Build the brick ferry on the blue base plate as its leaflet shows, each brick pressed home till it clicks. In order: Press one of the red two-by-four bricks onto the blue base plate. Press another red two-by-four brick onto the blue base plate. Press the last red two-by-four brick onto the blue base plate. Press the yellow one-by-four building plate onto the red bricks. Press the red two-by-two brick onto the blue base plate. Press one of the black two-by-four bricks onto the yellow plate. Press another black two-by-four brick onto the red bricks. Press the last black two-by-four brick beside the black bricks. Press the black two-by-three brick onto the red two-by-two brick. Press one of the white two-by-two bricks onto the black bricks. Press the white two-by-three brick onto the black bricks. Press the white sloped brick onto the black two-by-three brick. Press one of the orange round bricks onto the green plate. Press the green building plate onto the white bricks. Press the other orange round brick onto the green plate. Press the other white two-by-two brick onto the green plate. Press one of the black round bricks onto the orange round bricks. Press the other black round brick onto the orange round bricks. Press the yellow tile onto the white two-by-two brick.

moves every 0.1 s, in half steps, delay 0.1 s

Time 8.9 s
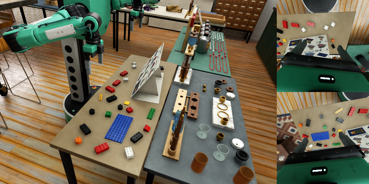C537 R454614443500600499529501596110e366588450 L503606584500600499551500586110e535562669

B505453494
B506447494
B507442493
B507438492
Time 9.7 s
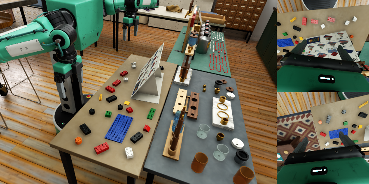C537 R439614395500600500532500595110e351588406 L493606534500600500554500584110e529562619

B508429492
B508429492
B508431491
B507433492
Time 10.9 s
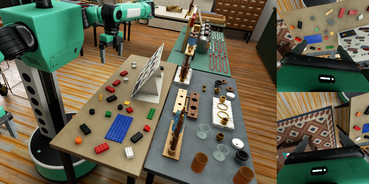C537 R411614320500600500538500592110e324588337 L474606455500600500559500581110e515562538

B501489499
hold
hold
hold
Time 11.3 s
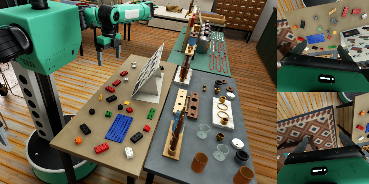C537 R409614315500600500539500592110e322588332 L472606450500600500559500580110e513562533

hold
hold
hold
hold
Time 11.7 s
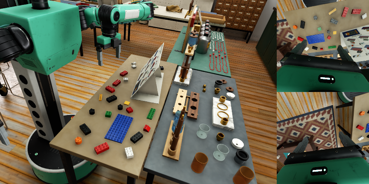C537 R409614315500600500539500592110e322588332 L472606450500600500559500580110e513562532

hold
R513510517500486500500
R524524531500470500472
R532532537500462500500
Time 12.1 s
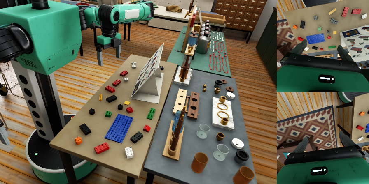C537 R410615316500600500536500593110e322588332 L472606450500600500559500580110e513562533

R532530537500462500500
R533530539500462500500
R533530539500462498500
R533532539500462498500
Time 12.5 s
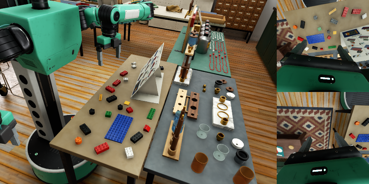C537 R416622323500600500509500600082e326585330 L472606450500600500559500580110e513562533

R532530537500462500500
R530530538502462500500
R532530537502462500500
R532532537500462500500
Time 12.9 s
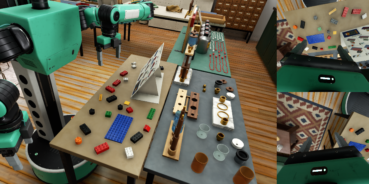C537 R423629331500600500481500598082e331583328 L472606450500600500559500580110e513562532

R532530537500462500500
R531530540500462498500
R532530537500464498500
R532530537500464500500
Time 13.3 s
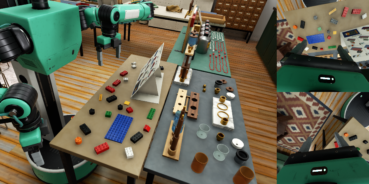C537 R430636338500600500455500589082e338580325 L472606450500600500559500580110e513562532

R533530539500462500500e551482489
R532532537500462500500
R532530537500462498500
R530530538502462500500
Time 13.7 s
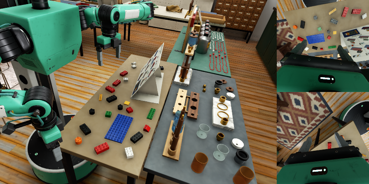C537 R437643346500600500432500574082e348577323 L472606450500600500559500580110e513561532

R530530538502462500500
R532530537500464500500
R532532537500464500500
R532530537500462498500e559492497
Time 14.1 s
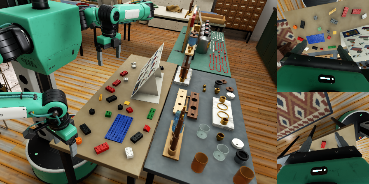C537 R444650353500600500415500553082e359576321 L472606450500600500559500580110e513561532

R532530537500462498500e564492500
R533528539500462498500
R533532539500462500500
R532532537500462500500
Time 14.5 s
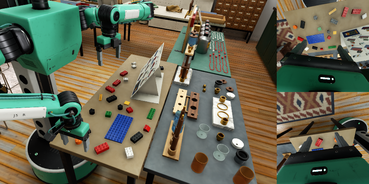C537 R450656360500600500405500531082e372575321 L472606450500600500559500580110e513562532

R532530537502462500500
R532530537502462500500
R532530537500464500500
R532530537500464498500e563506513
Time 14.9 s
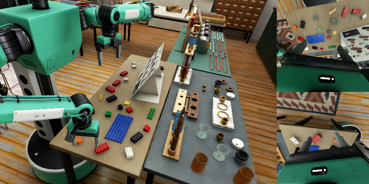C537 R458664368500600501400500500082e384576322 L472606450500600500559500580110e513562532

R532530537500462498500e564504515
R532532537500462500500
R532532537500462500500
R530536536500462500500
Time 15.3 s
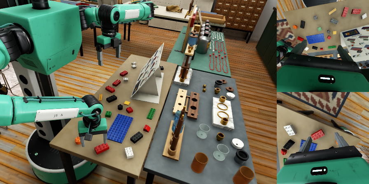C537 R465671375500600500404500473082e397578325 L472605450500600500559500580110e513561532

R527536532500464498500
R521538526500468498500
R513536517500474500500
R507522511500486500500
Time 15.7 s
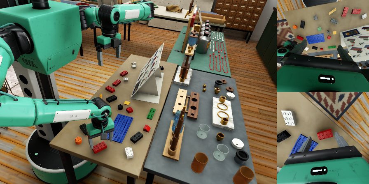C537 R471679382500600500414500449082e407582329 L472606450500600500559500580110e513561532

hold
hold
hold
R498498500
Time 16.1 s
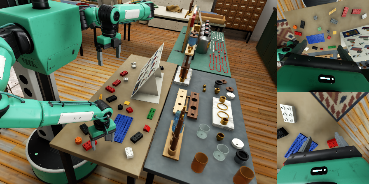C537 R472682383500600500417500444082e410583330 L472606450500600500559500580110e513561532

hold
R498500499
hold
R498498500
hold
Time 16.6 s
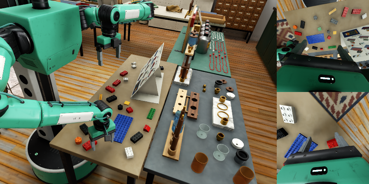C537 R472682382500600500417500444082e409583330 L472606450500600500559500580110e513561532

hold
R481480507500492500500
R458466513500482500500e477478489 Le500502502
R433472521500476500500e465482486
R422494524500474500500e463492485
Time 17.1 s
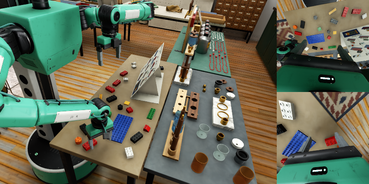C537 R468679383500600500421500439082e406581329 L473606450500600500559500580110e513561532

R437516520500476500500
R464526511500484500500
R485520506500492502500
R495506503
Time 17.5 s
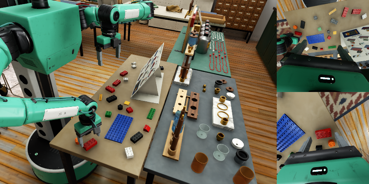C537 R456681387500600500431500427082e401582327 L472606450500600500559500580110e513561532

hold
hold
hold
hold
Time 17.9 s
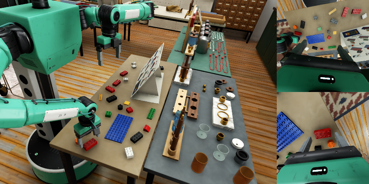C537 R455682387500600500432500427082e401582327 L472606450500600500559500580110e513561532

R500498502
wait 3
R499520502500500498500
R499540502
R499538502
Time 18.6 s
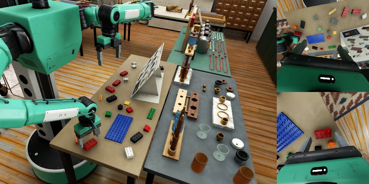C537 R455682387500600500432500427082e402583327 L472606450500600500559500580110e513561532

R500520502
R499506502
hold
hold
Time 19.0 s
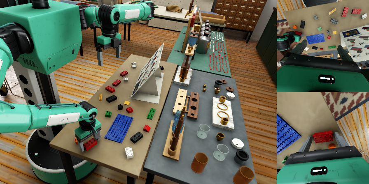C537 R455689387500600500432500427082e403586327 L472606450500600500559500580110e513561532

R499498502500500500460
R499498502500500500460
R499498502500500500460
R500498502500500500490
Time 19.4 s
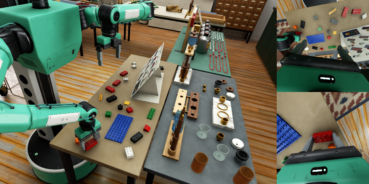C537 R455689387500600500432500427063e403586327 L472606450500600500559500580110e513561532

R500498500500500500490
R498498500500500498490
hold
R499498502
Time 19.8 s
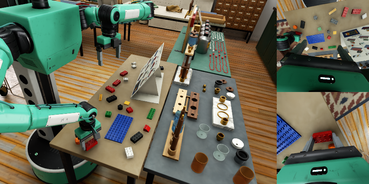C537 R455689387501600500432501427062e403586327 L472606450500600500559500580110e513561532

hold
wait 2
R499486502
R501474506498502500500
R516470523498514500500
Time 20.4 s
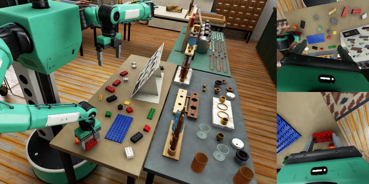C537 R455688387501600500432501427062e403586327 L472606450500600500559500580110e513561532

R533472541500528500500
R544478553500536500500e560498524
R545486555500536500500
R545490557500536500500
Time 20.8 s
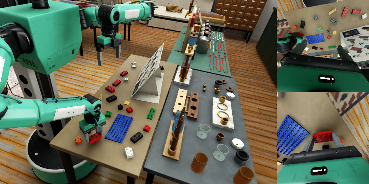C537 R461683394501600500421501439062e410585330 L472606450500600500559500580110e513561532

R545490557502536500500
R545492557502534500500
R545492557500534500500
R545492557500536500500e558510541
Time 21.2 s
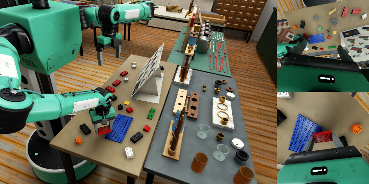C537 R471681406500600501408501462062e422587337 L472606450500600500559500580110e513561532

R545492557500536498500e556508543
R545492557500536498500e555508546
R543492557500536500500
R545492557502536500500
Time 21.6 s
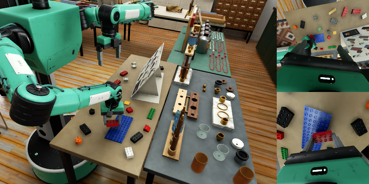C537 R480680417501600500401501487062e434589346 L472606450500600500559500580110e513561532

R545494557502536500500
R545498555500534500500
R542502553500534500500
R531514542500528498500e531516540
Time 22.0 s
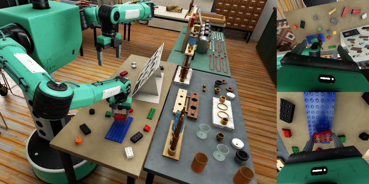C537 R489679428500600501400500510062e443592356 L472606451500600500559500580110e513561532

R517522525501520498500e520516528
R506518509
hold
R498500500500500500500
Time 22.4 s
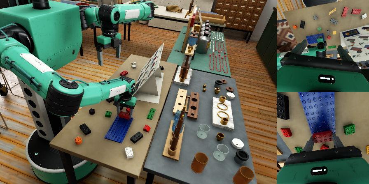C537 R495682435501600501404500528062e447595362 L473606451500600499559500580110e513561532

hold
hold
R493506498498502500500
R488514493496504501500
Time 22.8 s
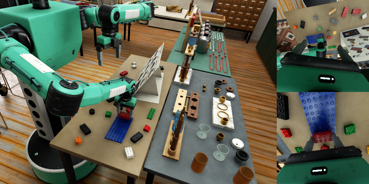C537 R495683435501600501404500528062e447595362 L472606451500600499559500580110e513561532

R490514494
R496508499
R499504502
R500502502
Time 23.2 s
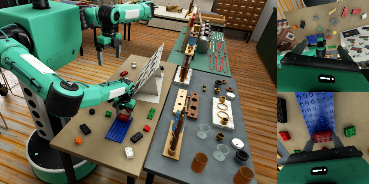C537 R494686434500600500404500530062e447596362 L472606451500600499559500580110e513561532

hold
R500500500
R498500500
R496500501
hold
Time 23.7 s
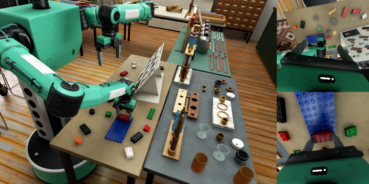C537 R494686434500600500404500529062e447597362 L472606451500600499559500580110e513561532

R499502502
R500508502
R498516500
R498524500
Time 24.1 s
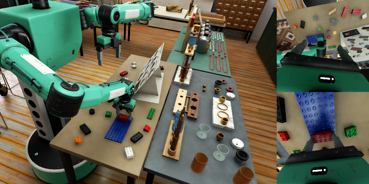C537 R494686434500600499404500529062e447597363 L472606451500600499559500580110e513561532

R498528500
R498524500
R498522500
R498512499
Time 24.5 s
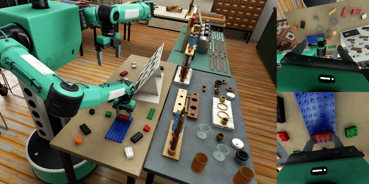C537 R494687434501600500404501530062e447598363 L472606451500600499559500580110e513561532

R498502499
R498500499
hold
hold
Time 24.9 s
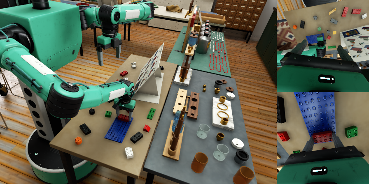C537 R494687434501600500404501529062e447598362 L473606451500600499559500580110e513561532

hold
R498500500498500500515
hold
hold
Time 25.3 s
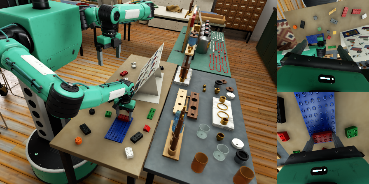C537 R494687434500600499404501529064e447598362 L472606451500600499559500580110e513561532

R498498500
R498494500 L499502504500500500472
R498478500 L513516526
R495462497500502500500 L531532548
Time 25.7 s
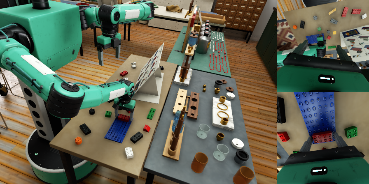C537 R494687434500600499404501529077e447598363 L473606451500600500559500580091e513561533

R473456476500512500500e479468466 L544544569
R451458453500522500500 L549552580
R434464434500528500500 L553556586
R426470430500530500500 L552556584
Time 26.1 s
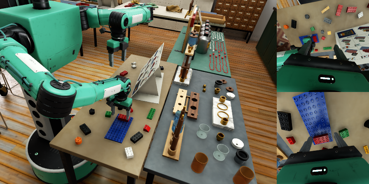C537 R487678427501600499408501539077e443592356 L482616466500600499559501580082e514569549

R426474428500530500500 L552556584
R428474428500528500500 L552556584e470532607
R426476428500528502500e416480439 L553558586
R426476428500530502500e414476446 L552554584
